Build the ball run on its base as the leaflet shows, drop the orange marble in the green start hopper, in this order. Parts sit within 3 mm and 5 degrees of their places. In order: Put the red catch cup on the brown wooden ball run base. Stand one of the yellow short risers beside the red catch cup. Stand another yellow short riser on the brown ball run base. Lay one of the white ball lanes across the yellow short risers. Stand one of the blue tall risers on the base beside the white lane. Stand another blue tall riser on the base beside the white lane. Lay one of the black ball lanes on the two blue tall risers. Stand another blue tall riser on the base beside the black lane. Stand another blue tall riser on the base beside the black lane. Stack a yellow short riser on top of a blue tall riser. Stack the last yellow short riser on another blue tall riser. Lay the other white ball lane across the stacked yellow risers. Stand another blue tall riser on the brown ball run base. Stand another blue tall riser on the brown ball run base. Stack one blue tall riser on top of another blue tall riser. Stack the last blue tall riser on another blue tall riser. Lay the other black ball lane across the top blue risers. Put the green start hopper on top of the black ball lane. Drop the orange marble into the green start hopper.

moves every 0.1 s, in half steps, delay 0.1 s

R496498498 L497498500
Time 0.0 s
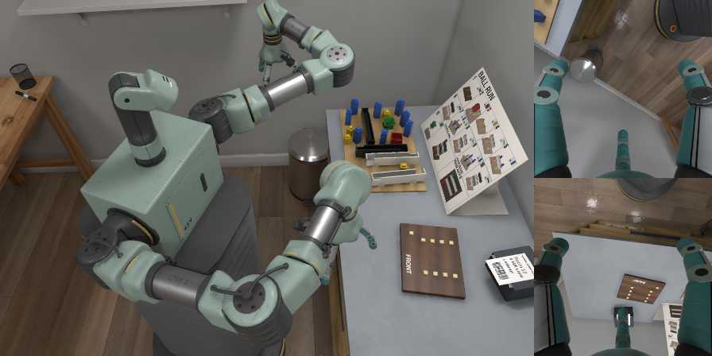C550 R525716373500600500541500591142t500418647i571541647m429541647e484663316 L492724543500600500459500409142t500582647i571459647m429459647e533674489

B501501502
B502502507
B504504515
B506506524
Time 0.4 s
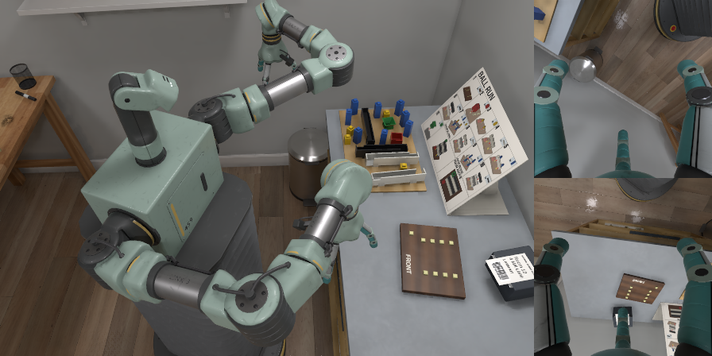C550 R527716376500600500539500592142t500418647i571541647m429541647e487663318 L490724545500600500461500408142t500582647i571459647m429459647e533674492

L498498501 B509508532
R500498503 B511510538
B513512545
B514514552
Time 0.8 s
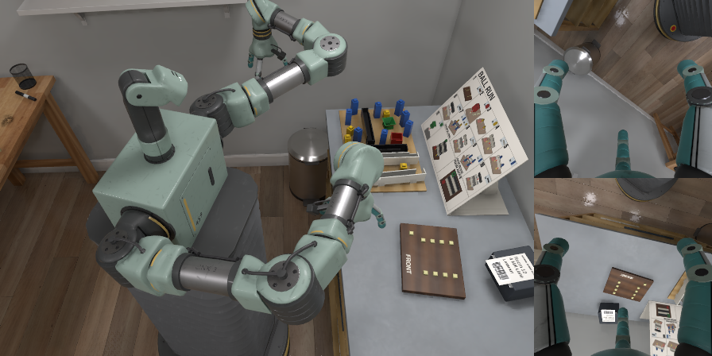C550 R535716388500600500531500595142t500418647i571541647m429541647e498663325 L482724553500600500469500405142t500582647i571459647m429459647e530674501

B516516559
B517517564
B518519569
B519520574
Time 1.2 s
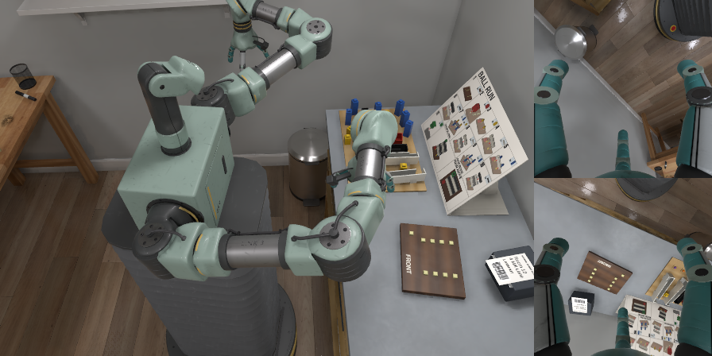C550 R546716412500600500513500599142t500418647i571541647m429541647e519663343 L465724566500600500487500401142t500582647i571459647m429459647e522674522

B521521578
B522522581
B522523583
B522524585
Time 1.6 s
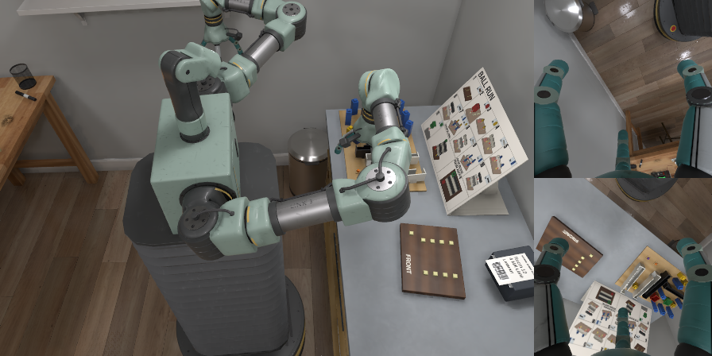C550 R553716446500600500490500600142t500418647i571541647m429541647e543663372 L440724577500600500510500400142t500582647i571459647m429459647e505674548

B523524586
B523524587
B522524586
B522523585
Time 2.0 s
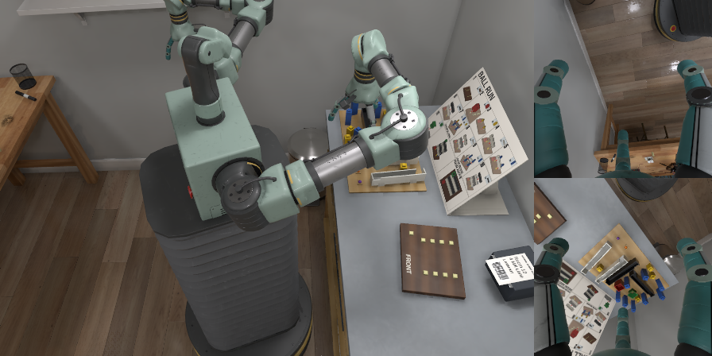C550 R552716485500600500466500594142t500418647i571541647m429541647e561663410 L409724583500600500534500406142t500582647i571459647m429459647e480674571

B522522583
B521522581
B520521577
B519520573
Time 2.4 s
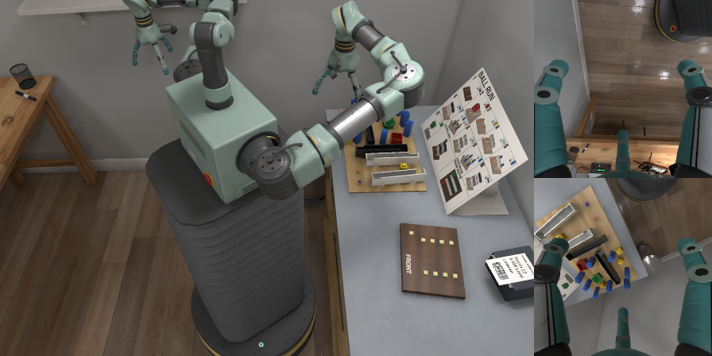C550 R542716520500600500444500583142t500418647i571541647m429541647e568663450 L380724581500600500556500417142t500582647i571459647m429459647e451674587

B518519568
B517517563
B516515557
B514513551
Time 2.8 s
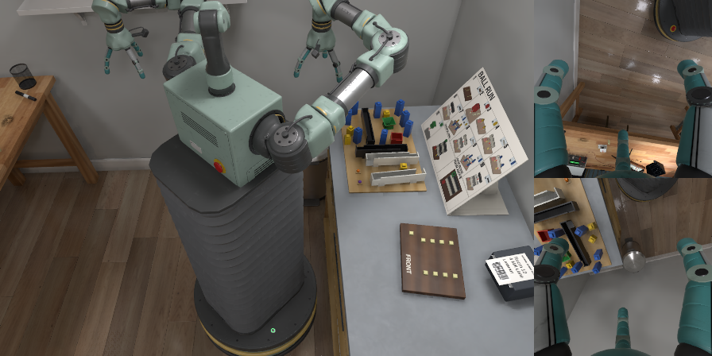C550 R526716549500600500428500569142t500418647i571541647m429541647e566663491 L354724574500600500572500431142t500582647i571459647m429459647e420674595

B512512544
B510510537
B508508529
B506506522
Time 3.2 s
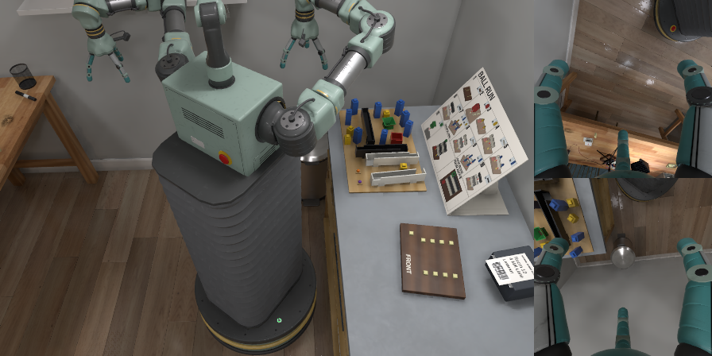C550 R517716562500600500421500561142t500418647i571541647m429541647e563663506 L343724568500600500579500439142t500582647i571459647m429459647e407674596

B504504514
B502501506
hold
hold
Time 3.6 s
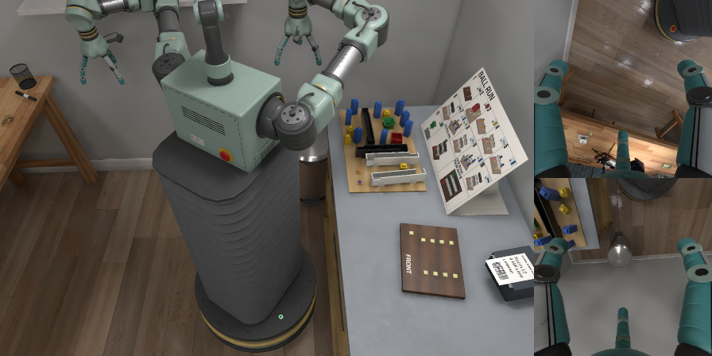C550 R513716566500600500419500558142t500418647i571541647m429541647e561663513 L339724566500600500581500442142t500582647i571459647m429459647e401674596

hold
hold
hold
R519508489500498500500t500507500i494496500m506496500
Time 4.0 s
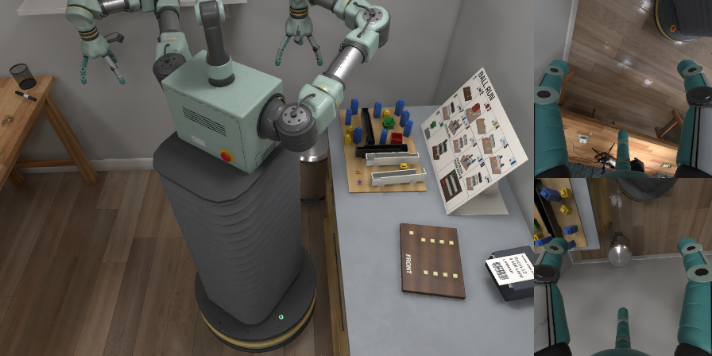C550 R513716565500600500419500558142t500418647i571541647m429541647e561663513 L340724566500600500581500442142t500582647i571459647m429459647e401674596

R541518478498496501500t500512500i490494500m510494500
R571532465496494501500t500511500i490494500m510494500
R590542457496494501500t500509499i491495499m509495499
R603548452496492501500t500506500i491495500m509495500
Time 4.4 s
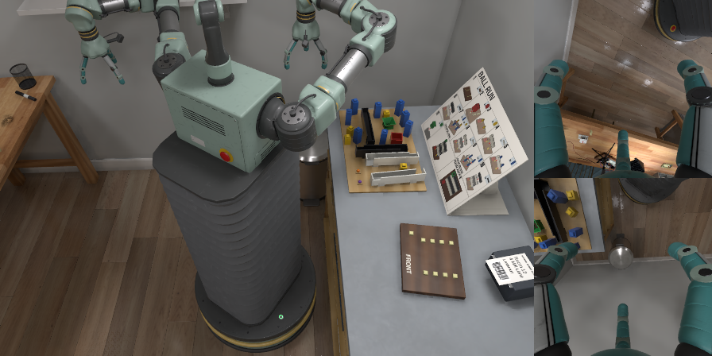C550 R521720562500600498417501556124t500430647i561535647m439535647e565665510 L340724566500600500581500442142t500582647i571459647m429459647e401674596

R605552451494492502500t500505500i490495500m510495500
R605552451494490502500t500506500i490494500m510494500
R605552451493490500500t500507500i490494500m510494500
R607552449494490499500t500508500i490494500m510494500
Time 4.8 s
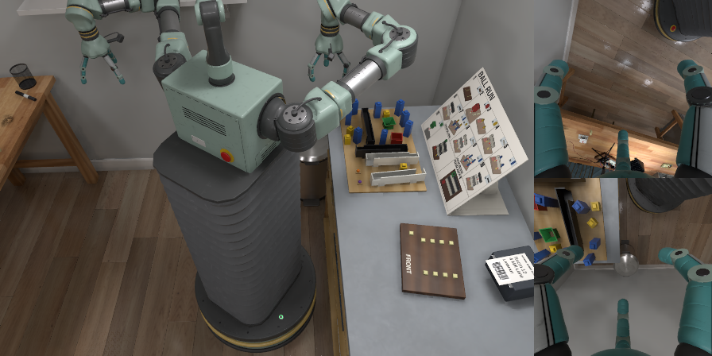C550 R539729554499600495415501552102t500437647i549528647m451528647e577670499 L340724566500600500581500442142t500582647i571459647m429459647e401674596

R607552449493492500500t500508500i490494500m510494500
R607552449494492502500t500508500i490494500m510494500
R608552451494492502500t500508500i491495500m509495500
R608552451496490501500t500509500i495498500m505498500
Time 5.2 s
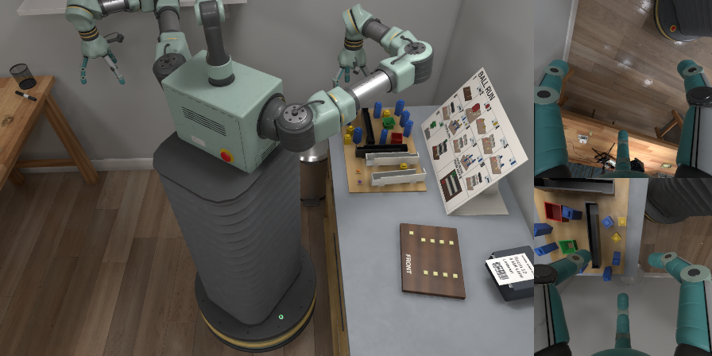C550 R558738546498600491412503547077t500447647i538522647m462522647e586675487 L340724566500600500581500442142t500582647i571459647m429459647e401674596

R607552449496490501500t500511500i496498500m504498500
R607552449496490501500t500508500i499499500m501499500
R607552449494492502500t500505499i490494498m510494498
R608554451494492502500t500503500i499499500m501499500
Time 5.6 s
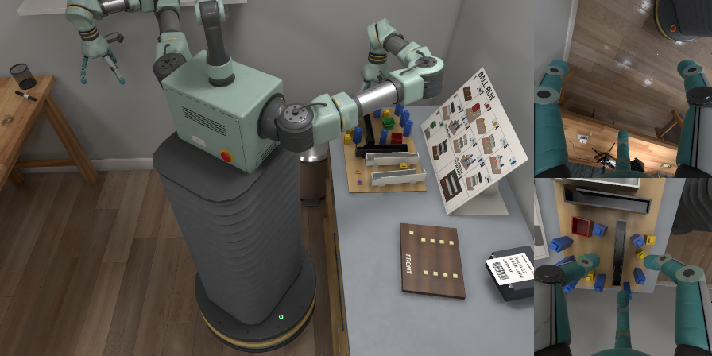C550 R577748537498599488409503542063t500458647i534519647m466519647e591679477 L340724566500600500581500442142t500582647i571459647m429459647e401674596

R608552451494492502500t500506499i493496498m507496498
R603552452496490501500t500503500i504502500m496502500
R596550455496492501500
R571548465497494500500
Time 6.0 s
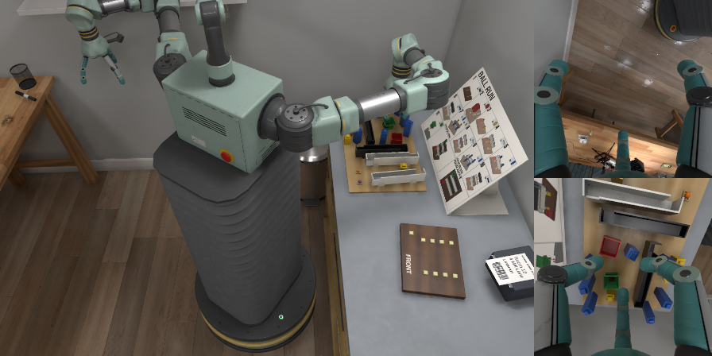C550 R595758529497599484407503537054t500463646i529517646m471517646e594683470 L340724566500600500581500442142t500582647i571459647m429459647e401674596

R542546477497496500500i502501501m498501501
R516532488
hold
hold
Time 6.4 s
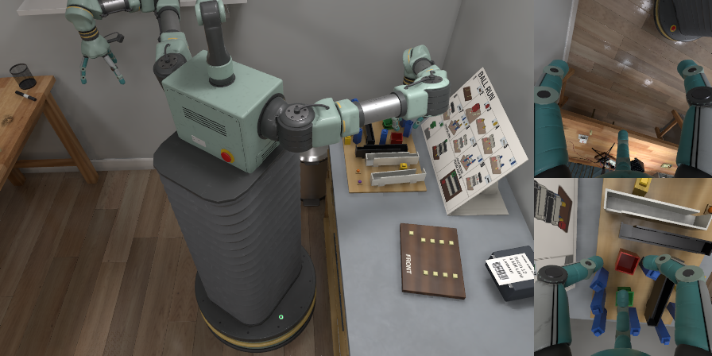C550 R603765525497598482406503534059t500462646i533519647m467519647e594688468 L340724566500600500581500442142t500582647i571459647m429459647e401674596

hold
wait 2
R500496497
R500494497
hold
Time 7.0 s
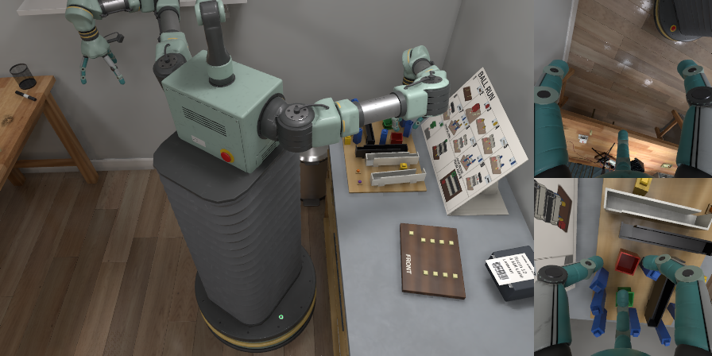C550 R603765525497598482406504534059t500462646i533519647m467519647e594688468 L340724566500600500581500442142t500582647i571459647m429459647e401674596

hold
hold
R499520496502502499500
R498544494502506499500
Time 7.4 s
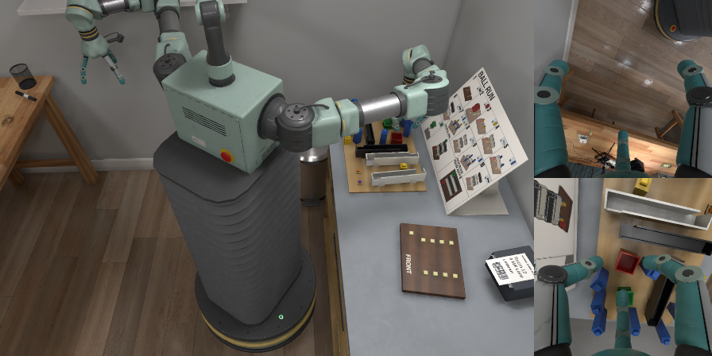C550 R603765525497598483406504535059t500462646i533519647m467519647e594688468 L340724566500600500581500442142t500582647i571459647m429459647e401674596

R498570494
R499578496
R500574497
R500560497
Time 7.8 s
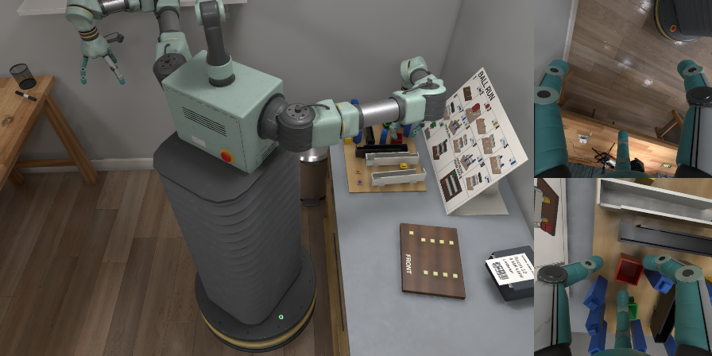C550 R603777525497598483407504537059t500462646i533519647m467519647e594694469 L340724566500600500581500442142t500582647i571459647m429459647e401674596

R500536497
hold
hold
hold
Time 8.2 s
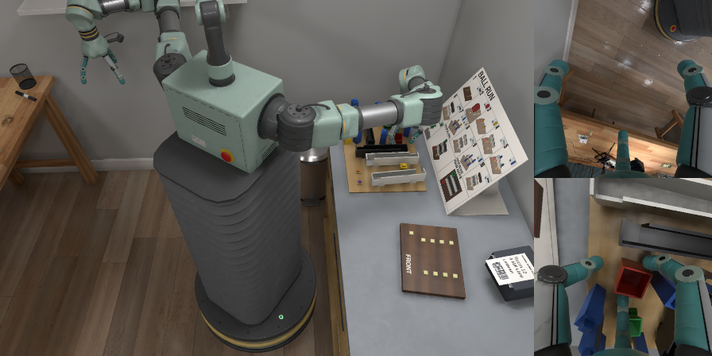C550 R603783525497599483407504537059t500462646i533519647m467519647e593699470 L340724566500600500581500442142t500582647i571459647m429459647e401674596

Rt500503500i496498500m504498500
Rt500504501i495498500m505497500
Ri495497500
Rt500505500i495497500m505497500
Rt500506500i495497500m505497500
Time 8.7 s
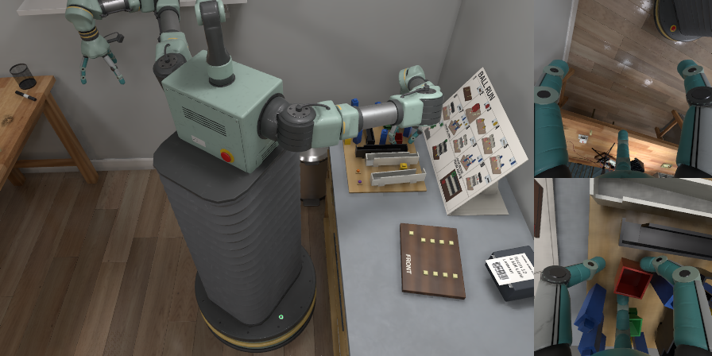C550 R603783525497599483407504537051t500466647i529517647m471516647e593699470 L340724566500600500581500442142t500582647i571459647m429459647e401674596

Rt500506500i499500500m501500500
Rt500505500
Rt500506499i500501499
Rt500506499
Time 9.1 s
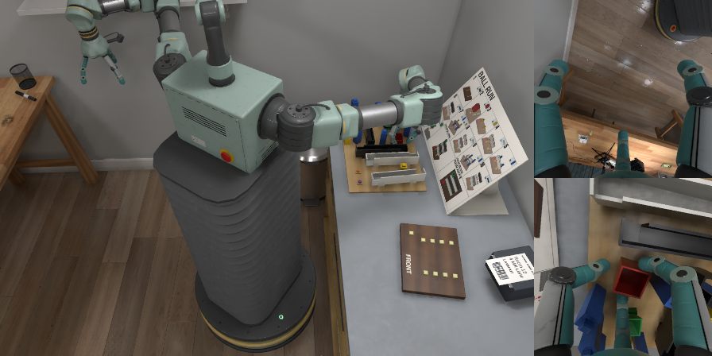C550 R603783525497599483407504537045t500473647i528516647m472515647e593699470 L340724566500600500581500442142t500582647i571459647m429459647e401674596

Rt500505500
Rt500504501
Rt500504500
Rt500505500
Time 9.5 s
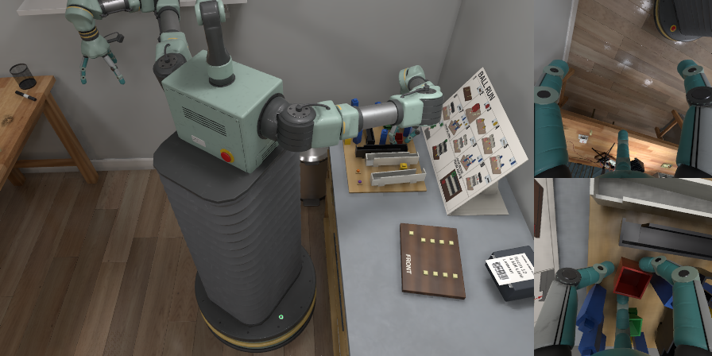C550 R603783525497599483407504537042t500479647i528516647m472516647e593699470 L340724566500600500581500442142t500582647i571459647m429459647e401674596

Rt500506500
hold
Rt500505500
Rt500505500
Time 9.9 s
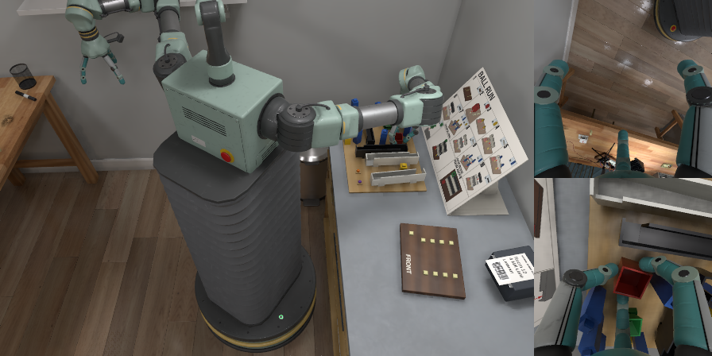C550 R603783525497599483407504537037t500485647i528516647m472516647e593699470 L340724566500600500581500442142t500582647i571459647m429459647e401674596

Rt500506500
Rt500506499
Rt500502498i497498499m504498498
Rt500504497i493496498m509495497
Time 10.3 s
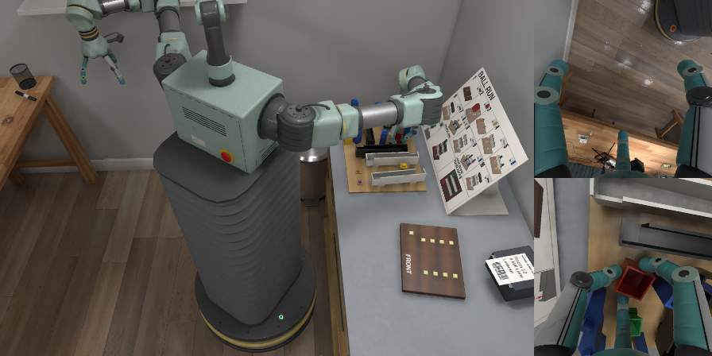C550 R603783525497599483407504537034t500491647i528516646m472516647e593699470 L340724566500600500581500442142t500582647i571459647m429459647e401674596

Ri492496498
Rt500505497i491496497m509495497
Rt500506497i490495497m510495497
Ri490495497m511494497
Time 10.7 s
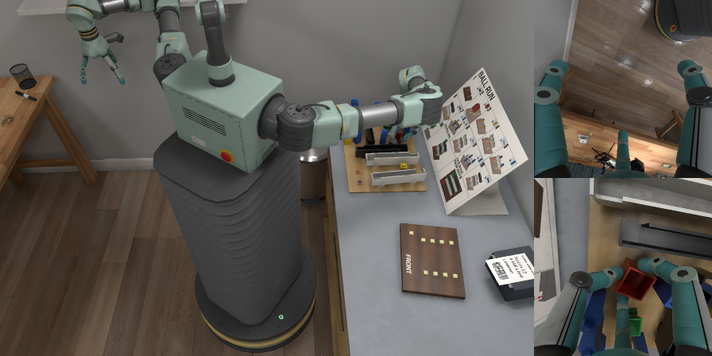C550 R603783525497599483407504537030t500492645i527515646m474514646e593699470 L340724566500600500581500442142t500582647i571459647m429459647e401674596

Rm511494496
hold
hold
R500472497m511495496
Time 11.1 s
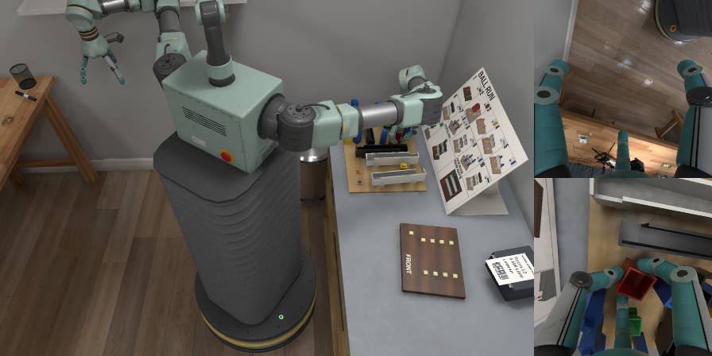C550 R603783525497599483407504537029t500492645i526514646m474514646e593699470 L340724566500600500581500442142t500582647i571459647m429459647e401674596

R499444496
R499408488t500506497i489494496m512495496
R498392474
R496412436501496502500m512494496
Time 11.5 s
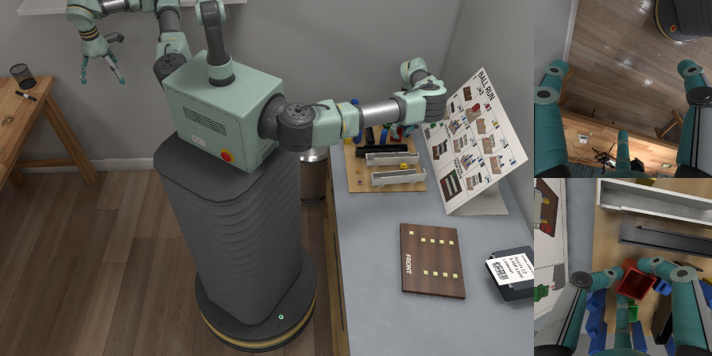C550 R603773524498599483407504537029t500492645i526514646m474514646e594694468 L340724566500600500581500442142t500582647i571459647m429459647e401674596

R495448398500494503500t500508496i487493495m514493495
R493486369500492503500t500509495i485493494m515492494
R492500360500494503500m516492494 L502496496
R492508357502494503500
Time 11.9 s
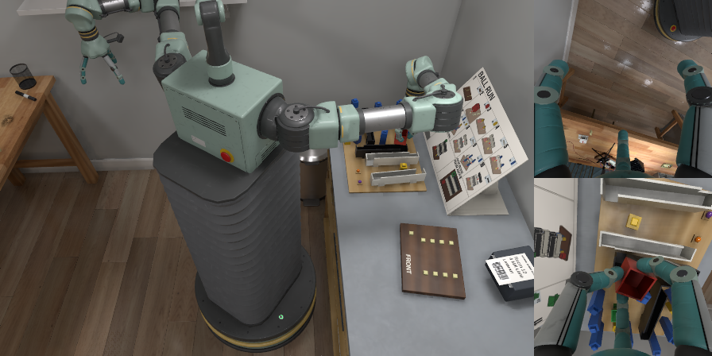C550 R602765507498599484406503534028t500493645i526514645m474514646e597687452 L340724566500600500581500442142t500582647i571459647m429459647e401674596

R492508360502494503500
R492508360501492502500
R490508361500492503500
R492508360500492503500
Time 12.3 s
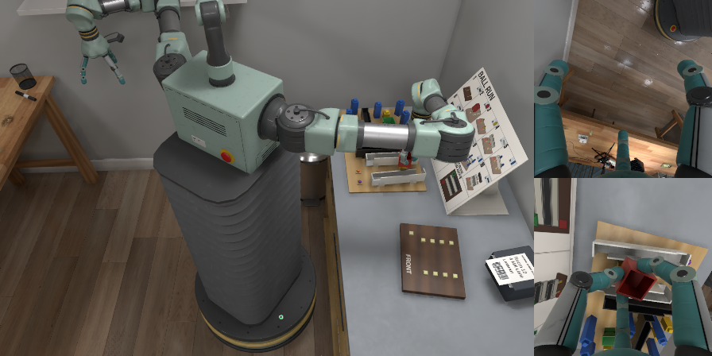C550 R601766483497599485405502530028t500493645i526514645m474514646e596688427 L340724566500600500581500442142t500582647i571459647m429459647e401674596

R492508360500492503500
R491508358501492502500
R491508358501492502500
R491510358501494502500
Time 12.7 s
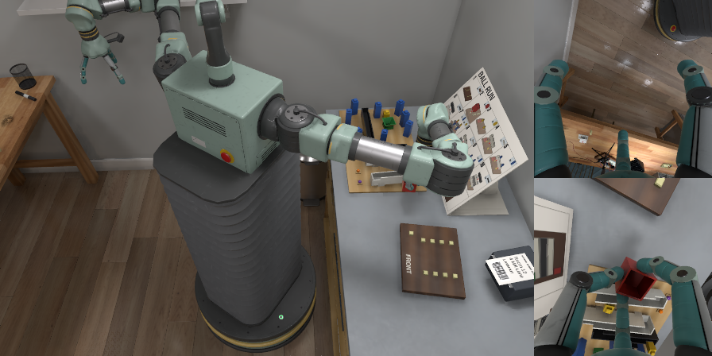C550 R599768458496599485403500525028t500493645i526514645m474514646e588689404 L340724566500600500581500442142t500582647i571459647m429459647e401674596

R492510363501494502500e420512390
R491516365501494502500e418516401
R490524378501494502500
R494540413
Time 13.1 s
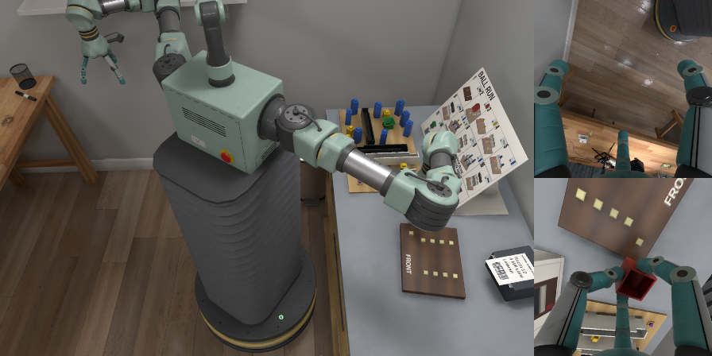C550 R598771435496599486402499521028t500493645i526514645m474514646e574691383 L340724566500600500581500442142t500582647i571459647m429459647e402674596

R496548451498496501500
R499536481t500508496i485492494m516492493
hold
R499502498
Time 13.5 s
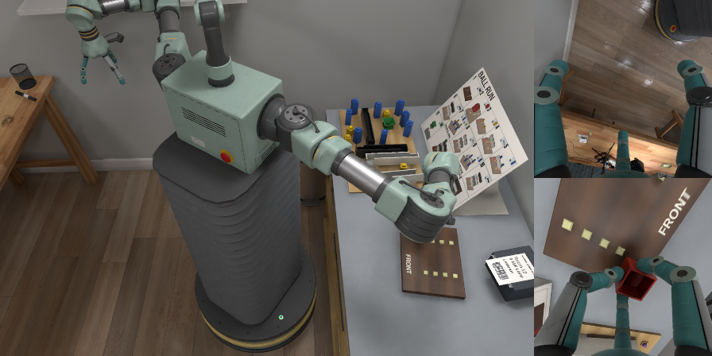C550 R597778426495599486402498519028t500493645i526514645m474514646e569692378 L340724566500600500581500442142t500582647i571459647m429459647e402674596

hold
hold
hold
R494498499502502499500
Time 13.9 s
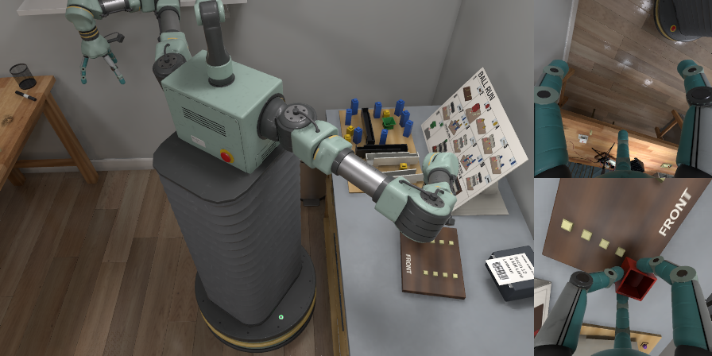C550 R597778426496599486402499519028t500493645i526514645m475514646e569692378 L340724566500600500581500442142t500582647i571459647m429459647e402674596

R490498500503502500500
hold
R494500499
R499502498
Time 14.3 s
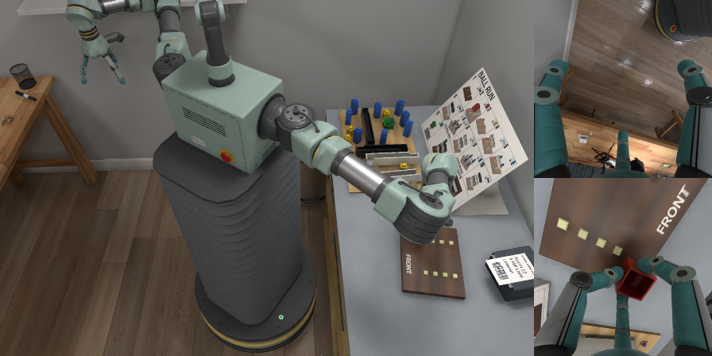C550 R596778426495599487402498520028t500493645i526514645m475514646e568692377 L340724566500600500581500442142t500582647i571459647m429459647e402674596

R499506498
R499506498
R499508498
R499508498
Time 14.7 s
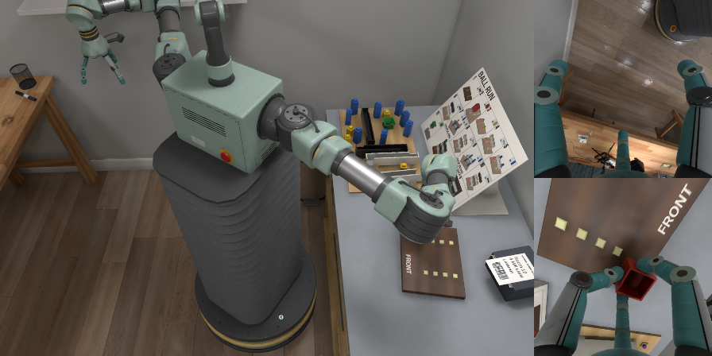C550 R596780426495599487402498520028t500493645i526514645m475514646e568692377 L340724566500600500581500442142t500582647i571459647m429459647e402674596

R499510498t500507496i485492494
R499508498
R499508498
R499504498
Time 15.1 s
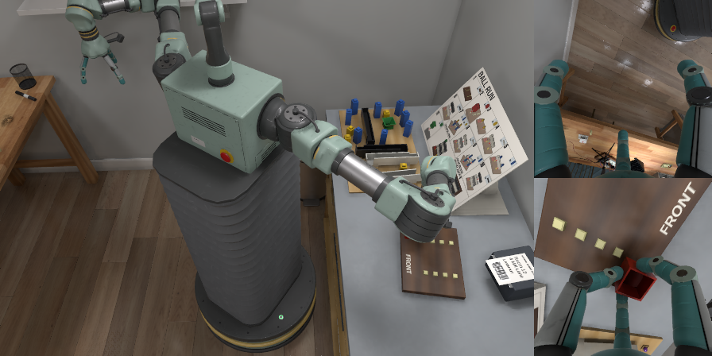C550 R596781426495599487402498520028t500492645i526513645m475513646e569692378 L340724566500600500581500442142t500582647i571459647m429459647e402674596

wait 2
R498498497t500506498i489494496m512495496
Rt500502499i496498499m504498499
R499496498t500499500i501500500m499500500
Rt500498500i502501500m499501500
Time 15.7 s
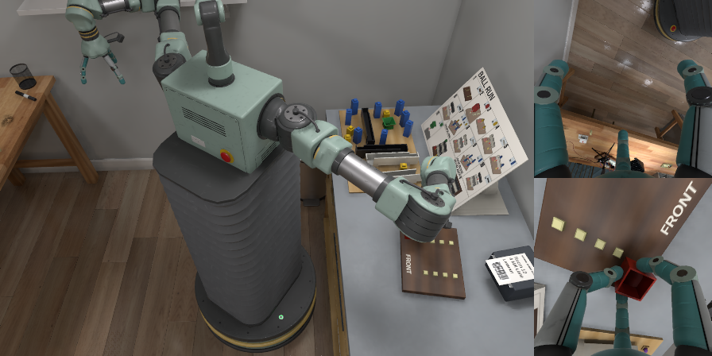C550 R596781426495599487402498520030t500491645i527514646m473513646e569692378 L340724566500600500581500442142t500582647i571459647m429459647e402674596

R499498498t500497500i503502500m498502500
Rt500496500i503502500m497502500
Rt500480501i510507501m489508500
Rt500479501i511507501m488508500
Rt500479501i507506501m492506500
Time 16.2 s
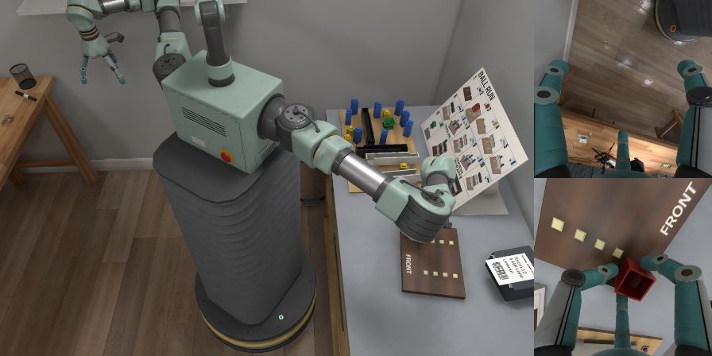C550 R596781426495599487402498520048t500479646i533518646m467518646e569692378 L340724566500600500581500442142t500582647i571459647m429459647e402674596

Rt500488500i501502500m499502500
R499488498i497499500m504499500
R497466500i495497500m505497500
R494444509500496500500m504497500
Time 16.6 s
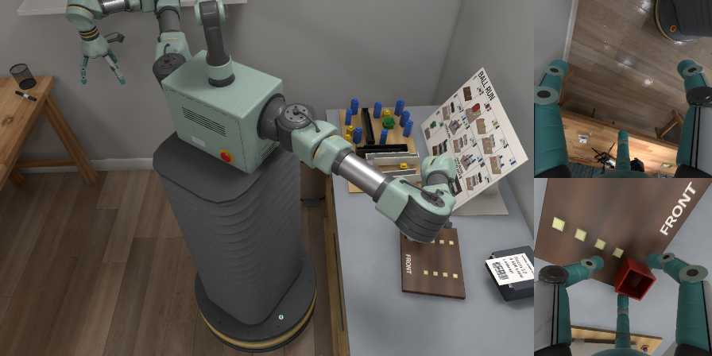C550 R596781426495599487402498520065t500463646i536521647m464521646e569692378 L340724566500600500581500442142t500582647i571459647m429459647e402674596

R486430535501482502500m503498500
R477432564501464502500
R468452595502448503500e549496551
R464474613501438504500
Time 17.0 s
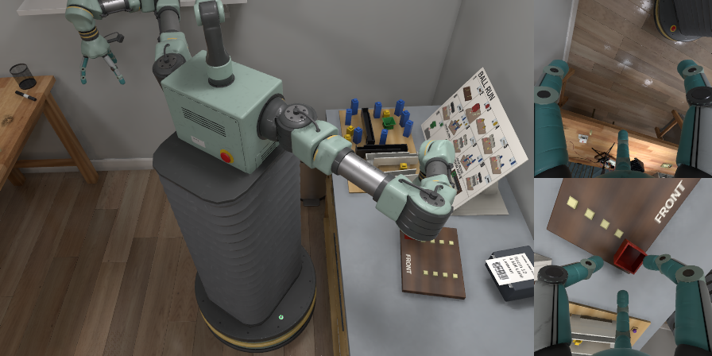C550 R594770433497599487400498507060t500463646i533519647m467519646e569691378 L340724566500600500581500442142t500582647i571459647m429459647e402674596

R459488624502434506500
R459490624502434506500
R456492623502434506500
R458492622501432504500
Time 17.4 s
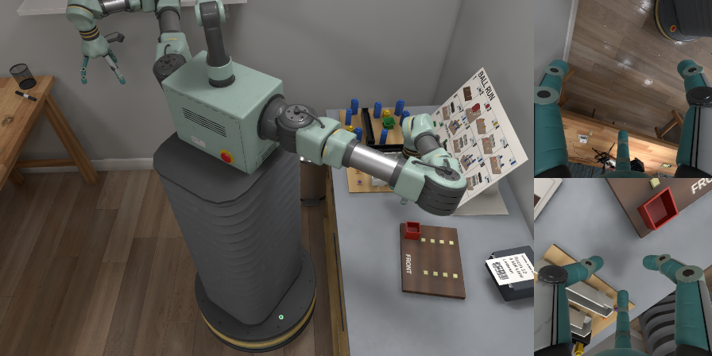C550 R587767454499599486405495468059t500463646i533519647m467519646e581690392 L340724566500600500581500441142t500582647i571459647m429459647e402674596

R456490623501432504500e563490634
R459490624501432504500e555488640
R459490624501434504500e546484645
R459492624501434504500
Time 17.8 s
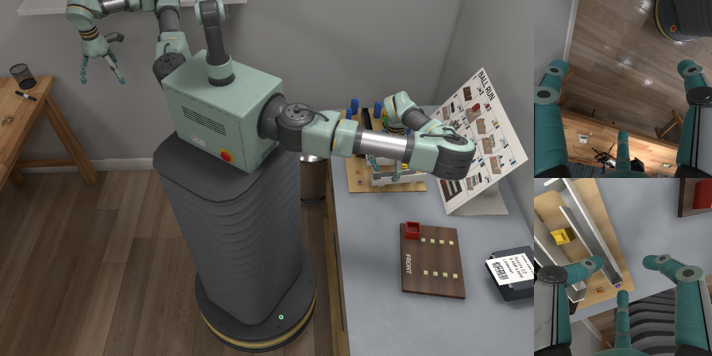C550 R580766476502599486427492433059t500463646i533519647m467519646e593689415 L340724566500600500581500442142t500582647i571459647m429459647e402673596

R458490622501434504500
R458490622499432506500
R459490624499432506500
R459492624498432504500
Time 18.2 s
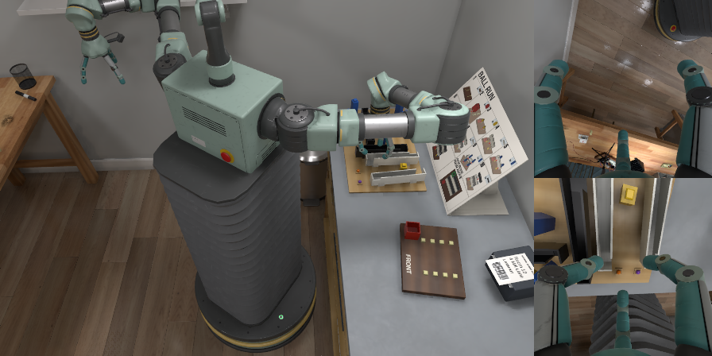C550 R573765498505599487460490409059t500463646i533519647m467519646e597687441 L340724566500600500581500442142t500582647i571459647m429459647e401674596

R459490624498434504500
R460492621498434504500
R460490621496434505500
R460492621496434505500
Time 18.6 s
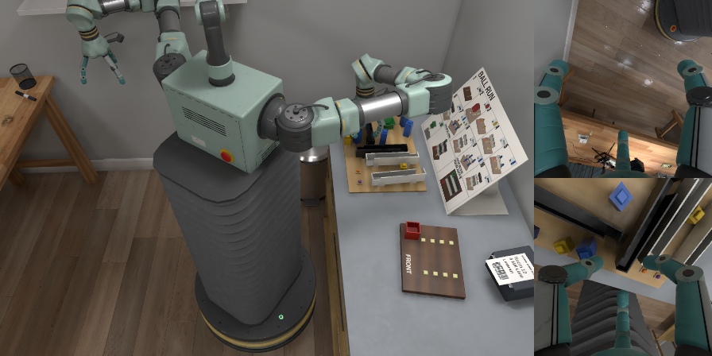C550 R566764520507599487499487401059t500463646i533519647m467519646e595684466 L340724566500600500581500442142t500582647i571459647m429459647e401674596

R461490620495434504500
R465498605497442502500
R475512575498458501500
R485522541500474503500
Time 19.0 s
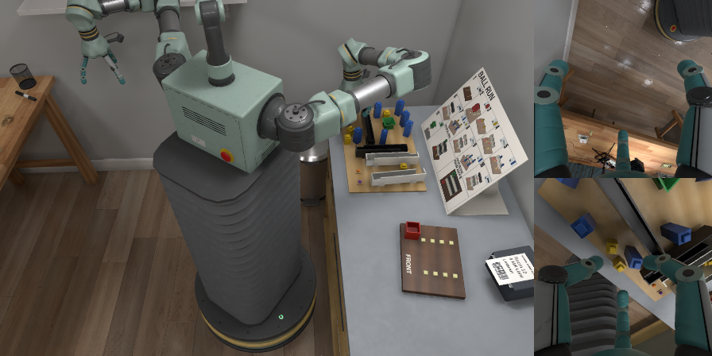C550 R560763541510599487536484408059t500463646i533519647m467519646e586682488 L340724566500600500581500442142t500582647i571459647m429459647e401674596

R496518515501488502500
hold
hold
hold
